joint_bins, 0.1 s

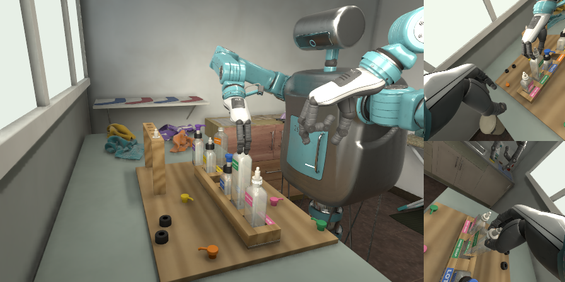R joints 120 9 -103 93 108 -42 11, 438 114 225, -4 3 -100, 32 95 1, 17, tips 15 30 124, 24 63 125, 6 62 125. L joints 88 91 -48 120 108 -79 20, 386 347 312, -6 -20 -98, -95 30 0, 25, tips 15 -19 124, 15 -74 125, 7 -44 74. Torso joints 298. Base. Camera 749 745 447, -32 -90 -28, -94 33 2

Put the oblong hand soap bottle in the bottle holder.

127 128 127 129 126 130 129 6 128 128 128 128 128 128 128 128 128 128 128 128 128 128 128 128 67 128 128 128 128 128 128 128 128 128 128 128 128 128
